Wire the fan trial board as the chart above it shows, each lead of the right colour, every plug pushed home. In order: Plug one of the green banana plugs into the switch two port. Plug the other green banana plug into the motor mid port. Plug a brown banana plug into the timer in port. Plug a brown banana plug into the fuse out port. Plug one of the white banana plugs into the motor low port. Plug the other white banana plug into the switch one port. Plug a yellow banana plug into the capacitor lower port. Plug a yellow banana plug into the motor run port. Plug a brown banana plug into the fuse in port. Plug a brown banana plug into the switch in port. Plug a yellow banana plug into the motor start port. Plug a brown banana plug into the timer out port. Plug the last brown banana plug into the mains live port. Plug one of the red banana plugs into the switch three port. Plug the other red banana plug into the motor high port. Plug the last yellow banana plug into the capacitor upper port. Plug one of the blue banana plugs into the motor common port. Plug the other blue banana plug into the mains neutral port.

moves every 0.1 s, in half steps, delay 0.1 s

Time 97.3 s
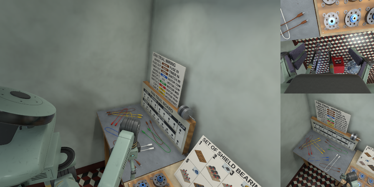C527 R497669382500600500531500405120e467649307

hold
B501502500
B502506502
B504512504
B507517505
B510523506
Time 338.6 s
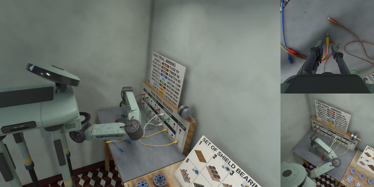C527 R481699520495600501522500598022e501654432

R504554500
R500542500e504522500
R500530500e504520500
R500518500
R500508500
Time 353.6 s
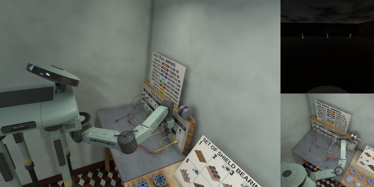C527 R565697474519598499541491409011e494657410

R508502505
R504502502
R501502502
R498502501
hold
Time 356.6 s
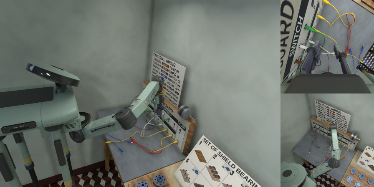C527 R540665493506598483423494436041e490631430

R457516534502582499500
R456516535502582499500e505500516
R454518536502582499500e509512511
R456520535503582501500
R456520532502580499500e507510503
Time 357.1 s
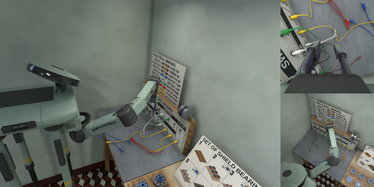C527 R528670502494599484400495506041e491631434

R456520532502580499500e508510497
R456522535502582499500e511518495
R455520533501582497500e506514494
R455520533501582497500e507518493
R454518531501582497500e507516493
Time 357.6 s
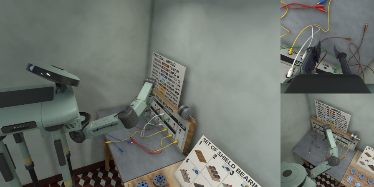C527 R517675510488599491425497566041e492634433

R455520533500582500500e510520494
R456518532500580500500e511522495
R455518533499582498500e508518495
R455518533499582498500e508516497
R455516533500580500500e507514500
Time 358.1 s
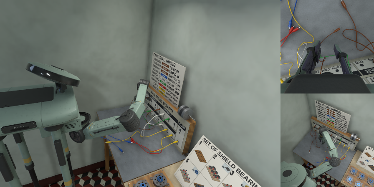C527 R505680518487599500490499600041e494638432

R453518534500582500500e509518504
R454520531497580499500e512522509
R455524530498576501500e515524512
R462534526498566501500e514524510
R469542522498554501500e507512507
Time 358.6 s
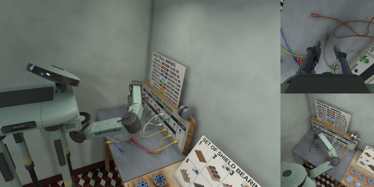C527 R492687527491599508563500578041e498644434

R481542514500534500500e502506503
R492532505500516500500
R498518501
hold
R500500500
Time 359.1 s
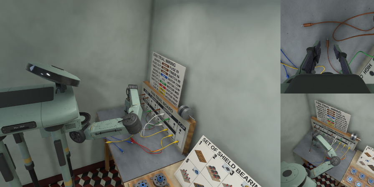C527 R489694529492599509575500567041e498645435

hold
R502502499
R509508492
R515516486500498500500
R517532482
R517548482501498502500
R511558488
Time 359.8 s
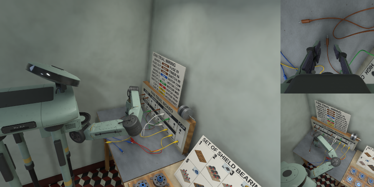C527 R492697527492599509574500567041e499648432

R503554498
R500544500
R500530500
R500516500
R500508500
